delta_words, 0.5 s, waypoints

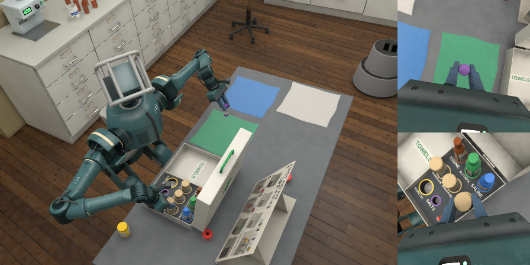R -217 1244 735, 41 86 29, 56 1 -83, 35. L 48 1177 1232, 43 86 -26, -52 1 -85, 23. Base. Camera 1343, -6 74 67, 100 8 0

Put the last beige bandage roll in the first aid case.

R right 2 down 8 away 3 tipaway 0 close 35 L right 0 close 5 B500500500
